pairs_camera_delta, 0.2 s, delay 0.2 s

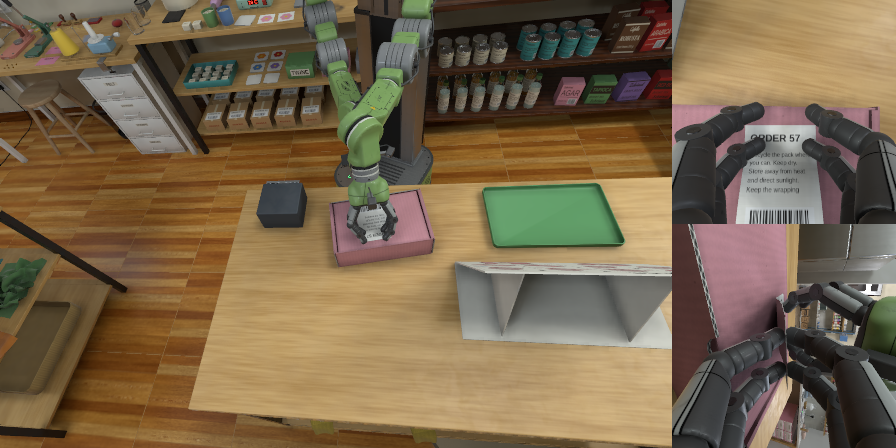R 82 -63 898, 12 95 -27, -11 -26 -96, 0, tips 18 -6 147, 18 8 146, -18 8 147, -18 -5 147. L 92 22 850, 17 85 50, -99 15 7, 35, tips 19 26 147, 18 -25 147, -18 -26 147, -18 26 146. Base. Camera 829, -14 -54 -83

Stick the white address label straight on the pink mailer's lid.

R: position x=+0 y=+0 z=+0 thumb thumb_x=+0 thumb_y=+5 thumb_z=-3 index index_x=+0 index_y=-7 index_z=-3 middle middle_x=+0 middle_y=-9 middle_z=-4 ring ring_x=+0 ring_y=+8 ring_z=-4 | L: position x=+1 y=+2 z=+3 rotation rx=-0.1 ry=-0.1 rz=+0.0 grip=+1 thumb thumb_x=+0 thumb_y=+0 thumb_z=+0 index index_x=+0 index_y=+0 index_z=+0 middle middle_x=+0 middle_y=-1 middle_z=+0 ring ring_x=+0 ring_y=+0 ring_z=+0 | base forward=+0 left=+0 turn_left=+0.0
